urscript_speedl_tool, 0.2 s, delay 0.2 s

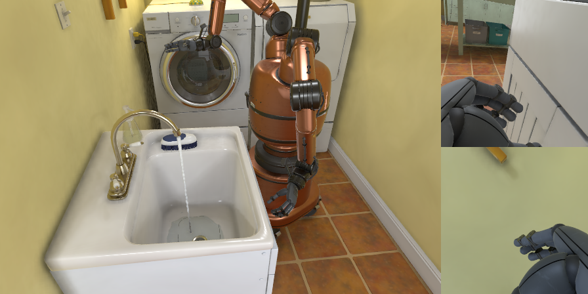R -222 356 1364, -42 -7 -90, -90 11 41, 81, tips 13 -10 103, 18 89 104, 3 90 105, -11 90 102. L 170 769 733, -84 52 -14, -17 0 99, 38, tips 12 -14 105, 18 -65 105, 4 -65 105, -11 -65 102. Camera 1483, -1 56 83, 100 2 0

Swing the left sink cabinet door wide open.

speedl(in_tool([-0.087, 0.010, -0.006, 0.00, 0.00, 0.00]), a=5) # right
rq_move(0) # right
set_thumb([0.000, 0.000, 0.000]) # right
set_index([0.000, 0.000, 0.000]) # right
set_middle([0.000, 0.000, 0.000]) # right
set_ring([0.000, 0.000, 0.000]) # right
speedl(in_tool([-0.077, 0.000, 0.043, 0.00, 0.00, 0.00]), a=5) # left
rq_move(136) # left
set_thumb([0.000, 0.000, 0.000]) # left
set_index([0.000, 0.000, 0.000]) # left
set_middle([0.000, 0.000, 0.000]) # left
set_ring([0.000, 0.000, 0.000]) # left
